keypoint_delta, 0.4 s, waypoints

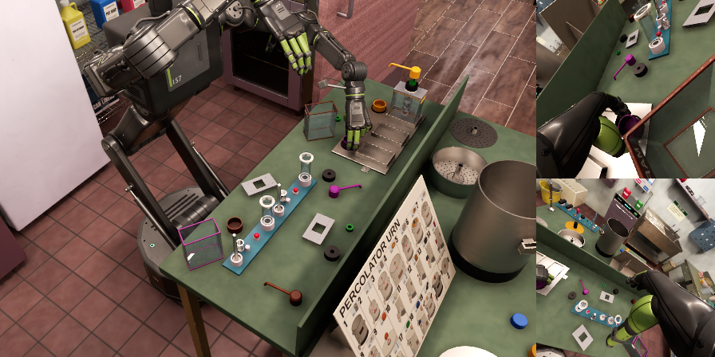R 43 618 985, 0 100 0, 76 0 -65, 96, tips 15 -12 123, 21 106 124, 4 106 125, -13 107 122, -28 104 102. L 262 1036 1153, 2 100 -1, -7 2 100, 42, tips 15 -17 125, 24 -74 125, 7 -74 126, -10 -42 56, -22 -42 51. Base. Camera 1066, -1 73 69, 100 1 0

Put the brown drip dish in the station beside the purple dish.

R500500500500500500500500500 L500500500499500515501499485t500507500i500491500m500490500r500502506l501502505 B500500500
